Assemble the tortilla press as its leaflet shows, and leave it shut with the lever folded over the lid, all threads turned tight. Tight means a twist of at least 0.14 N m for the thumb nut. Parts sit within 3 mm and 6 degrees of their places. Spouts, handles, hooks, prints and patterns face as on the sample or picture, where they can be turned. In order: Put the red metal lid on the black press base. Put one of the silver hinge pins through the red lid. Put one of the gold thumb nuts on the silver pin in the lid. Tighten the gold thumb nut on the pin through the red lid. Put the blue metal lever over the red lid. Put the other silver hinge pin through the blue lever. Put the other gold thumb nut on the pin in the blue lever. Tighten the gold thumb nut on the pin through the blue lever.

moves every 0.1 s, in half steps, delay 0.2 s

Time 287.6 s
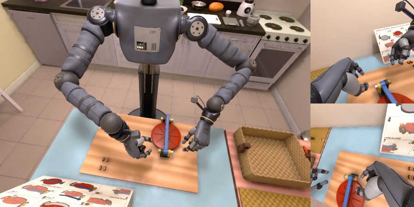C550 R504656317569559542492564424016t515525624i515568625m506544574r490540566l479539559e412616370 L543656319448584483509525596013t515473624i515433625m506457574r490460566l479461559e625614408

hold
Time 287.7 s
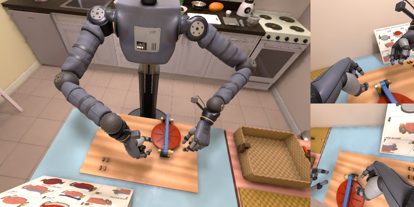C550 R504656317569559542492564424016t515525624i515568625m506544574r490540566l479539559e412616370 L543656319448584483509525596013t515473624i515433625m506457574r490460566l479461559e625614408

R501500502
hold
hold
hold
hold
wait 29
done
